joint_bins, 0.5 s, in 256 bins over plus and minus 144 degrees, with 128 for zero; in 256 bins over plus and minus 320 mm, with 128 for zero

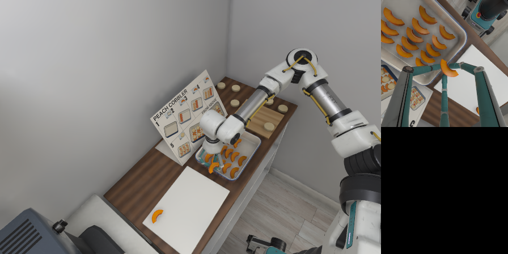R joints 115 43 -117 121 99 -73 -19, 518 -156 90, 0 -1 -100, -3 100 -1, 25, tips 0 -18 199, 18 10 200, -16 9 199. Torso joints 343. Base. Camera 301 315 989, 36 -53 -77, -87 -48 -7

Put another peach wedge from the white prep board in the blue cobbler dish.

132 146 124 133 124 123 116 15 128 128 128 128 128 128 128 128 128 128 128 128 128
